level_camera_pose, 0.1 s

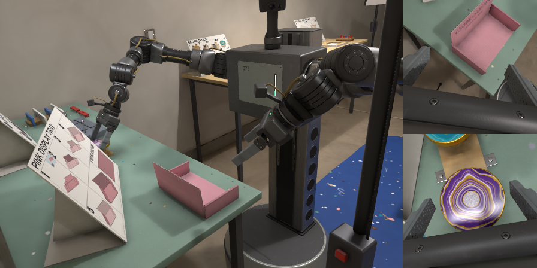R -455 468 1073, -49 80 -36, -59 0 81, 110. L 74 329 644, -69 67 26, 35 0 94, 110. Base. Camera 533, -4 40 91, 100 9 0
R386617518451580464441500581110 L519582411431567526535500594110 B500500500

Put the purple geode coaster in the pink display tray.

R386617518451579464441500581110
